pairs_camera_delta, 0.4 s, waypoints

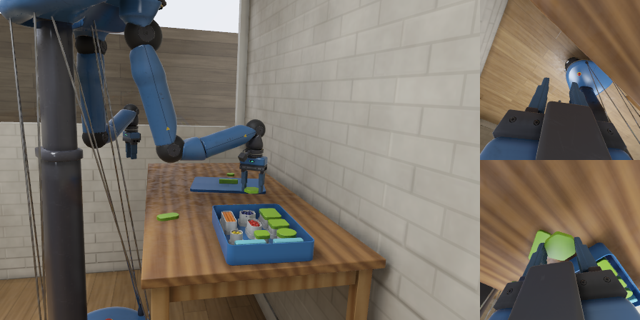R 47 107 1351, -4 98 18, 94 10 -32, 55. L -548 -21 1795, -4 98 18, 67 16 -72, 42. Base. Camera 434, 4 -98 -18

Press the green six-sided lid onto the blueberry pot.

R: position x=+0 y=+1 z=+1 rotation rx=-0.1 ry=+0.0 rz=+0.0 grip=-10 | L: position x=+1 y=+1 z=+1 rotation rx=+0.0 ry=+0.0 rz=+0.0 | base forward=+41 left=+41 turn_left=-13.7
